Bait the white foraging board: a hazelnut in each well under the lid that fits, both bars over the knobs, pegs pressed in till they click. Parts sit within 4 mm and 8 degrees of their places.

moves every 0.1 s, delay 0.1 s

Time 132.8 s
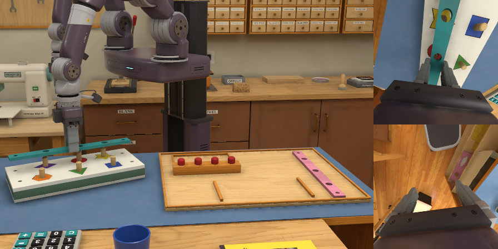C516 R379586659499600500559500419094e396464678 L410606557499600499547500412030e435489584

L500499501
hold
hold
L500500501
L501502501499501499500
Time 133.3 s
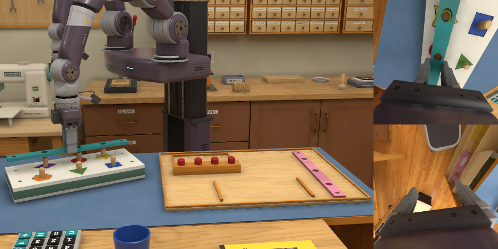C516 R379586659499600500559500419094e396464678 L409606557499600499547500412029e435489584

L501505501
L500507501500500500500
L500509501
L501510500
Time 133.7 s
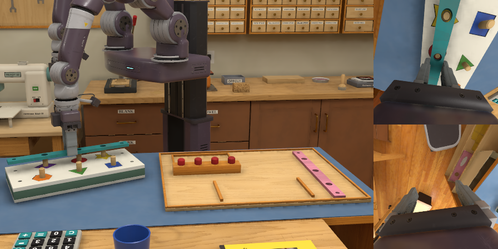C516 R379586659499600500559500419094e396464678 L409608557500600499546499411029e434491583

L501510501
L501508501
L501506501
L500503501
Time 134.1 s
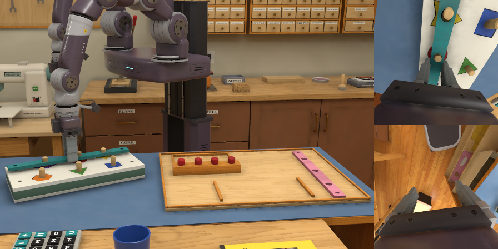C516 R379586659499600500559500419094e396464678 L409613557500600499547499411029e433495582

L500501501
hold
hold
L501500501500500500515
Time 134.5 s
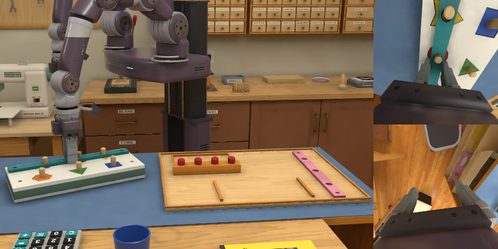C516 R379586659499600500559500419094e396464678 L409614557500600499547500411030e433496582

hold
Re500500501 Le497499497
hold
L500494500
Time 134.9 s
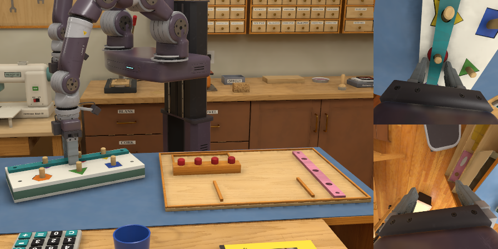C516 R379586659499600500559500419094e396464678 L409614557500600499547500411045e432496582

L501484501
L510478499499498500500
L527480495500495500500
L541486492500493500500
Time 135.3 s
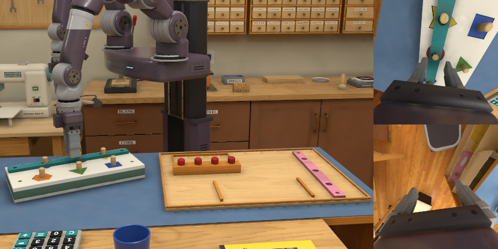C516 R379586659500600500559500419094e396464678 L412608556499600499548499413045e434490582

L549492491500491500500
L553496491500490500500
L554498492500490499500
L554499493500490499500
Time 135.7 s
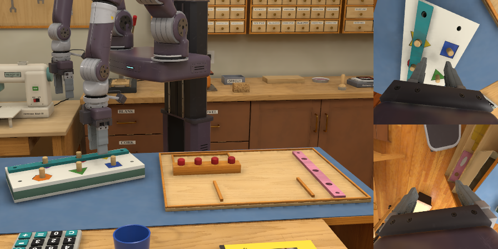C516 R379586659500600500559500419094e396464678 L434605552499600499560500420045e447484578

L554499494500490499500
L554499495500490499500
L554500496500490499500
L554500496500490499500
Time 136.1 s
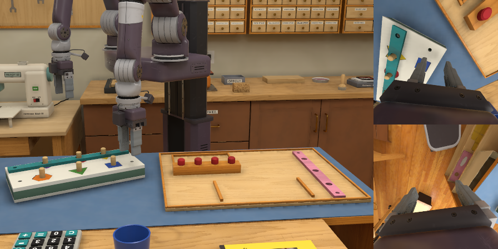C516 R379586659500600500559500419094e396464678 L457605549499600499571500430045e462482573

L554499497500490499500
L554499499500490499500
L554499500500490499500
L554499500500490499500
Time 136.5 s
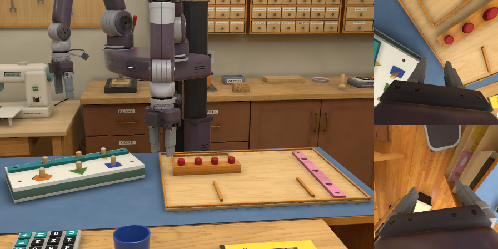C516 R379586659500600500559500419094e396464678 L478605547499600499580500440045e479482571

L555499501500490499500
L555499502500490499500
L554499503499490499500
L554499504499491499500
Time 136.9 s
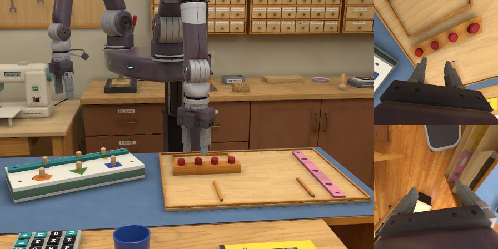C516 R379586659500600500559500419094e396464678 L504605547499600499589500454045e496482572

L554499505500491499500
L554500506500490499500
L555500506500490499500
L555499506500490499500
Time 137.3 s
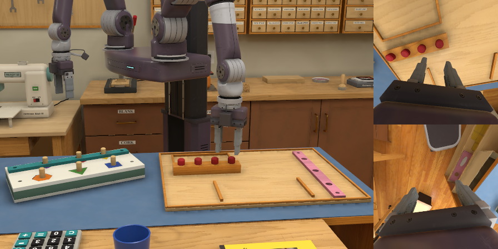C516 R379586659500600500559500419094e396464678 L528605549499600499594500467045e511484576

L554499508500490499500
L554499509500490498500
L553499510500490498500
L553499511500490499500
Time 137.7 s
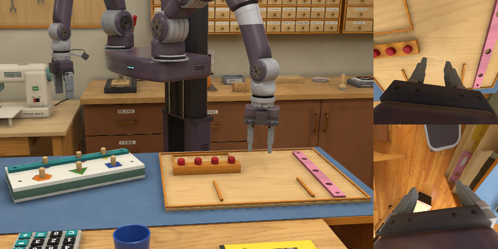C516 R379586659499600500559500419094e396464678 L548605552500600499598500480045e525488581

L554500511500490499500
L553502512500490499500
L552503513500490499500
L548508513500491499500
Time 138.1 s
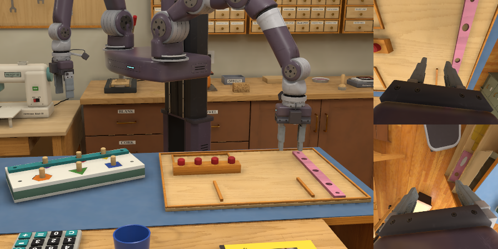C516 R379586659499600500559500419094e396464678 L574605557500600499600500496045e537495587

L542516512500491499500
L529521509500493499500
L514522504
L505516501
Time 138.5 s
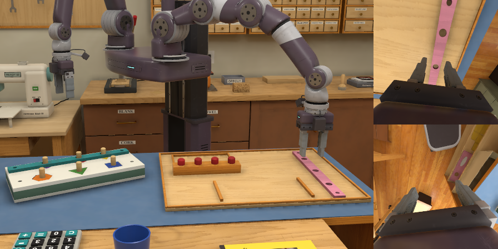C516 R380586659499600500559500419094e396464678 L590613562500600499600501508045e545508591

L500507501
hold
hold
hold
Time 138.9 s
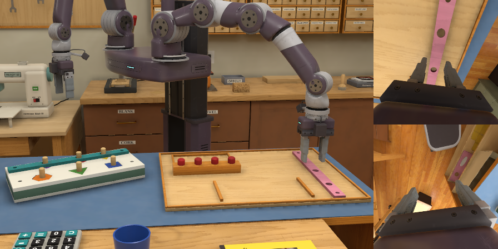C516 R379586659499600500559500419094e396464678 L590616562500600499600500508045e546513591

hold
L499500500
hold
L498499500
hold
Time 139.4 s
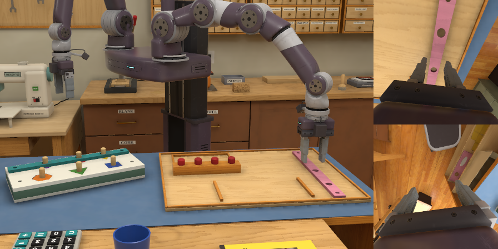C516 R379586659499600500559500419094e396464678 L590616562501600499600499508045e546513591

L499499500
hold
L499500501
L499507501
L500514501
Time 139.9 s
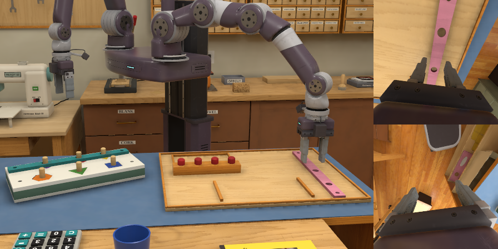C516 R379586659499600500559500419094e396464678 L590616562501600499600499508045e546513591

L500514501
L499510501500499499500
L499505501
L499500500500500500500
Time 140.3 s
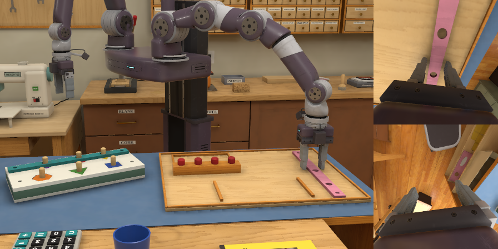C516 R379586659499600500559500419094e396464678 L590622562501600499600499508045e546518591

hold
hold
L499499501500500500460
L499499501500500500460
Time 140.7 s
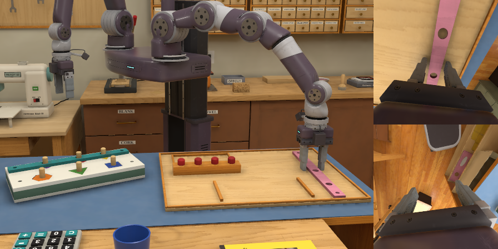C516 R379586659499600500559500419094e396464678 L590622562501600499600499508045e546519591

L499499501500500499460
L499499501500500499490
L499497500500500500490
L500489500500500500490
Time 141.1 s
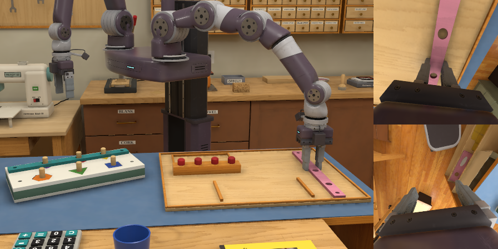C516 R379586659499600500559500419094e396464678 L590623562501600500600499508029e546518591

L500479500
L496468501
L489461500
L473466498500502501500
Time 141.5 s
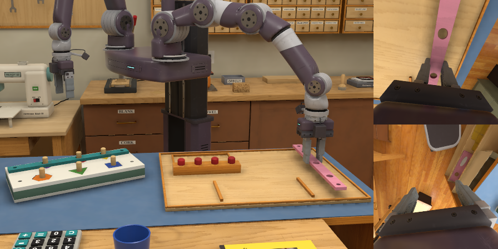C516 R379586659499600500559500419094e396464678 L590615562502600499600498508029e546511591

L458476496500505501500
L449486494501508501500
L446493494501510501500
L445498495500512501500
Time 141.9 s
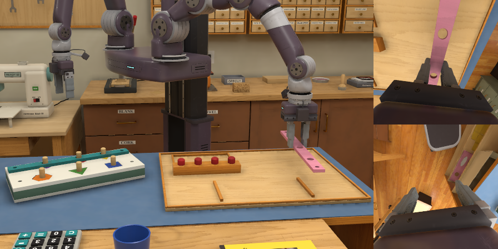C516 R379586659499600500559500419094e396464678 L574604560502600499600498501029e537494589

L446499495500512501500
L446499495500512501500
L445499495500512501500
L445499495500512501500
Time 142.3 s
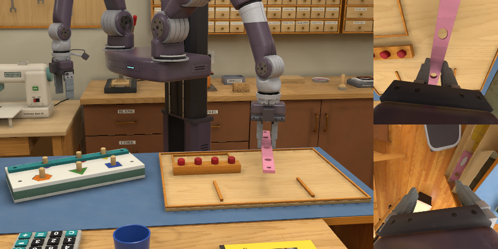C516 R379586659499600500559500419094e396464678 L551603557502600499599498484029e526486584

L446499494500512501500
L447499494500512501500
L446499495500512501500
L446500495500513501500
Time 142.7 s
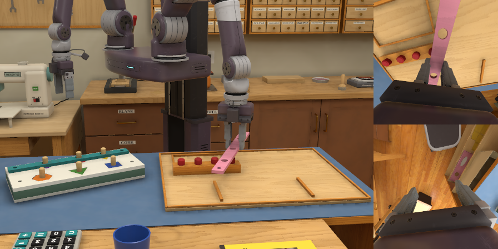C516 R379586659499600500559500419094e396464678 L527603554501600499594498466029e513482579

L446500494500513501500
L446499494500512501500
L446499495500512501500
L447499495500512501500
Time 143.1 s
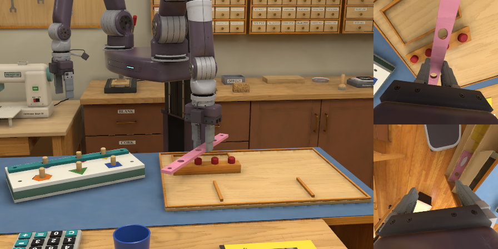C516 R379586659499600500559500419094e396464678 L504603551501600499586498449029e497481574

L447499495500512502500
L446499495500512502500
L446499495500512501500
L446499494500512501500
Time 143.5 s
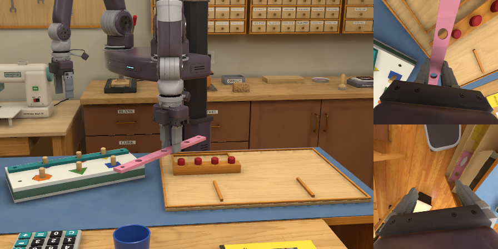C516 R379586659499600500559500419094e396464678 L481603548501600499576499435029e481481572

L446499494500512501500
L447500495500512501500
L447499495499513501500
L446499495499512502500
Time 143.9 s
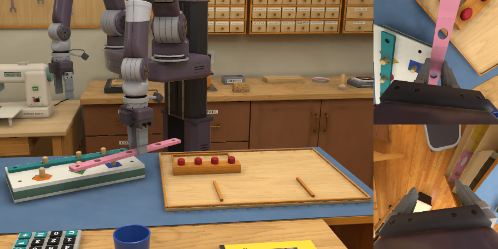C516 R379586659499600500559500419094e396464678 L460603546501600500564499424029e464482573

L447500495500512502500
L451500495500509501500
L458501496500506501500
L470504497
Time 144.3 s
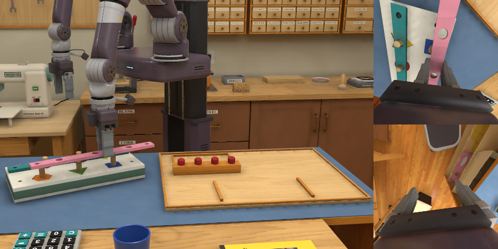C516 R379586659499600500559500419094e396464678 L435604543500600500549499413029e451486574

L481506498
L491504499
hold
hold
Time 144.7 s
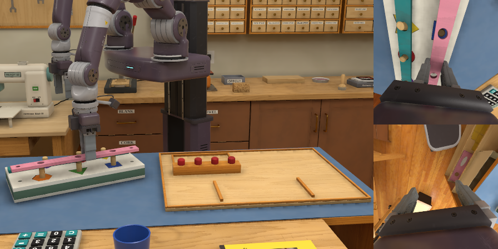C516 R379586659499600500559500419094e396464678 L426606542500600500547500412029e446490574

hold
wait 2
L501498502
hold
hold
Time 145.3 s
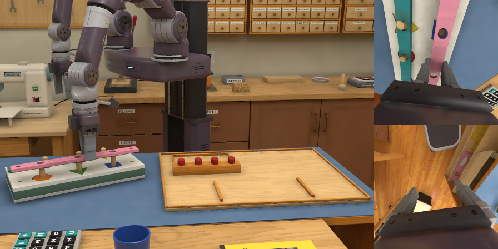C516 R379586659499600500559500419094e396464678 L426606542499600500547500412029e446490574

hold
L501500502
L501502502
L500504501
L500506501
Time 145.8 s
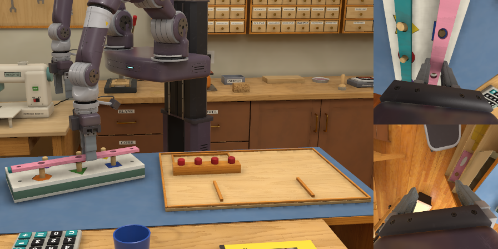C516 R379586659499600500559500419094e396464678 L426607542499600500547500412029e446490574

L500509501
L500511501
L501511501
L501508501
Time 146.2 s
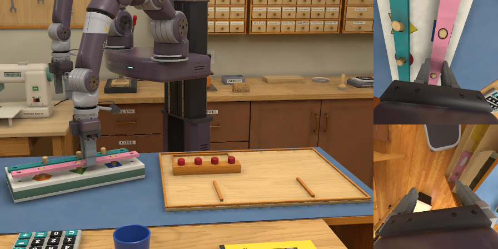C516 R379586659499600500559500419094e396464678 L426611542499600500547500412029e445494573

L500505501
L500503501
hold
hold
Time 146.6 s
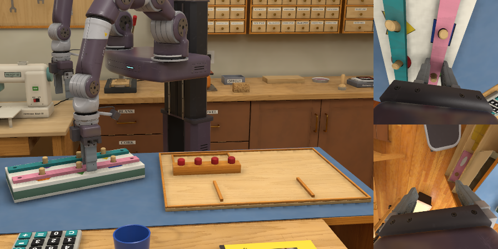C516 R379586659499600500559500419094e396464678 L426614542499600500547500412029e444496572

L500499501500500500510
L500499501500500500509
hold
hold
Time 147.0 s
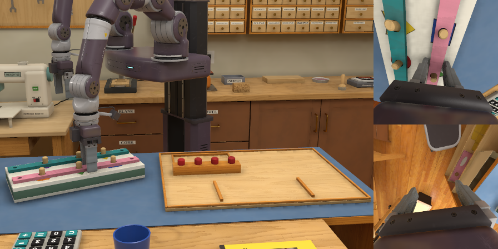C516 R379586659499600500559500419094e396464678 L426614542499600500547500412038e444497572

L501497501
L501489501
L503480501500499500500
L518479502500495500500
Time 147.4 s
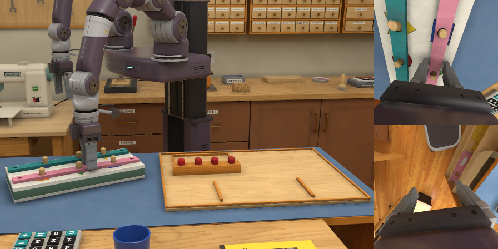C516 R379586659499600500559500419094e396464678 L426611542499600500547500412038e445495573

L534483502500490500500
L545490503500487499500
L551495504500485499500
L552498506500484500500
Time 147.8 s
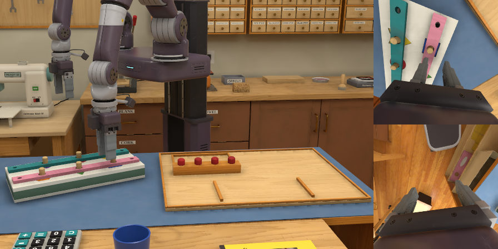C516 R379586659500600500559500419094e396464678 L441605542500600499560500420038e453487573

L552499509500485499500
L552499512500485499500
L552499514500484499500
L551500516500484499500
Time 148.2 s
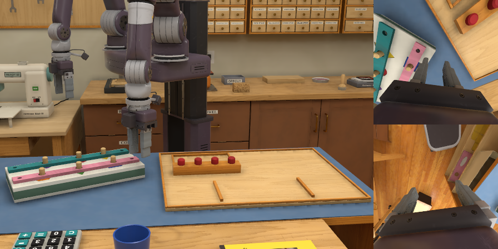C516 R379586659500600500559500419094e396464678 L464605546499600499577500436038e468483572

L549501517500485499500
L545503518500486499500
L539505517500487499500
L528509513501491499500
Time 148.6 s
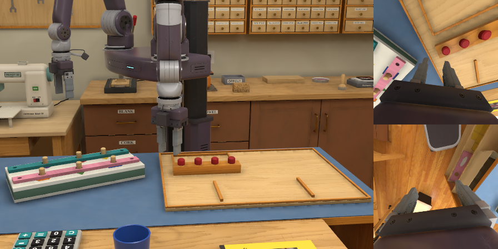C516 R379586659500600500559500419094e396464678 L485606553500600499589500455038e482482573

L516511508500495499500
L507507504
hold
hold
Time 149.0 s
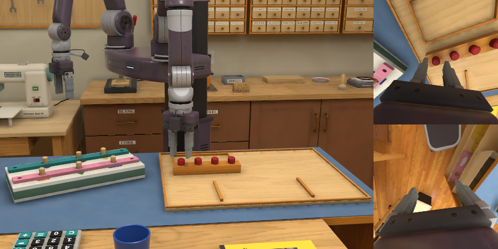C516 R379586659499600500559500419094e396464678 L491610555500600499592499461038e489485572

hold
L501507502
L501514501501500500500
L500514501
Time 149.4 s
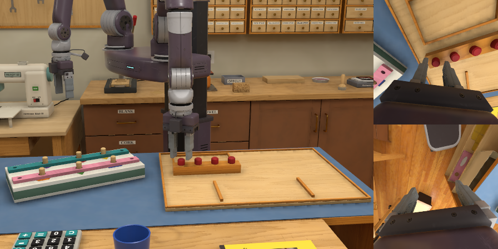C516 R379586659499600500559500419094e396464678 L491611555501600499592499461038e489486571

L500509501
L500504501
hold
hold
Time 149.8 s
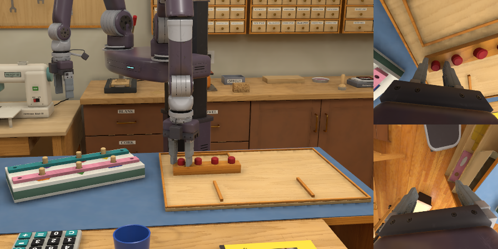C516 R379586659499600500559500419094e396464678 L491616555501600500592499461038e489490569

hold
L500499501500499500462
hold
hold
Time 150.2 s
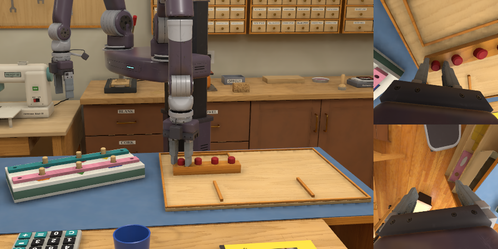C516 R379586659499600500559500419094e396464678 L491616555501600500592499462021e489490569

hold
L500497502
L500488502
L499478502
